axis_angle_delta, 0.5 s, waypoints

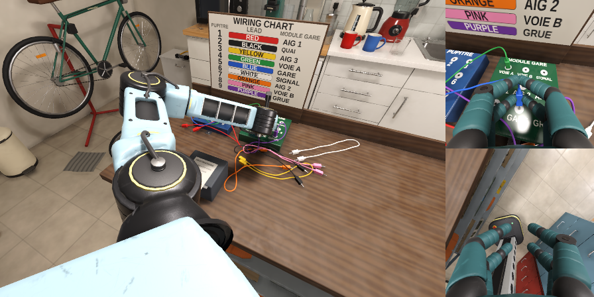R 396 -285 195, 0 0 -100, -23 -97 0, 25, tips 19 -20 131, 19 20 131, -19 20 131, -19 -20 131. L 484 584 80, 54 63 -57, 76 -65 0, 0, tips 18 3 130, 19 -6 130, -19 -12 130, -19 10 131. Base. Head 66 44. Camera 86 76 531, 29 66 -69, 92 -40 0

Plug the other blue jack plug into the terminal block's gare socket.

right position: 0.0 0.0 0.0; gripper: 2.5; thumb: 0.0 0.0 0.0; index: 0.0 0.1 0.0; middle: 0.0 0.0 0.0; ring: 0.0 0.0 0.0
left position: -0.7 -0.7 -0.1; rotation: -0.87 0.33 -0.36 0.1; thumb: 0.0 -2.4 -1.4; index: 0.0 3.5 -2.5; middle: 0.0 3.5 -2.3; ring: 0.0 -3.4 -2.4
base: 0.0 0.0 0.0
head: -0.1 0.0
